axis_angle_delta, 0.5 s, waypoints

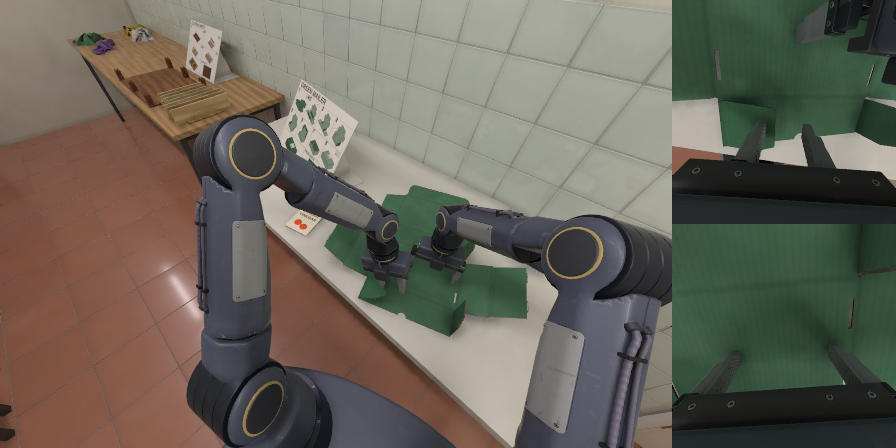R 535 -40 15, 0 0 -100, 0 -100 0, 109. L 423 48 55, -1 -29 -96, -1 -96 29, 44. Base. Camera 43 33 683, 61 28 -74, 42 -91 0

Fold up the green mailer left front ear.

right position: -0.2 0.0 -1.1; rotation: -0.34 0.59 -0.73 0.7; gripper: 11.0
left position: 0.0 -0.6 -2.8; rotation: 1.00 0.00 0.02 2.4
base: 0.0 0.0 0.0
